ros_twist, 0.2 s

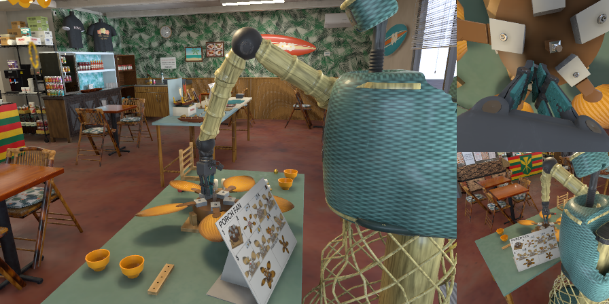R 701 -182 893, 0 0 -100, 43 90 0, 9. Base. Camera 266 1191 1491, 22 -94 -27, -97 -23 -2

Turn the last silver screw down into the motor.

twist: {linear: {x: 0.001, y: 0.003, z: 0.000}, angular: {x: -0.03, y: 0.02, z: -0.05}}
gripper: {position: 0.000}
cmd_vel: {linear: {x: 0.000, y: 0.000}, angular: {z: 0.00}}
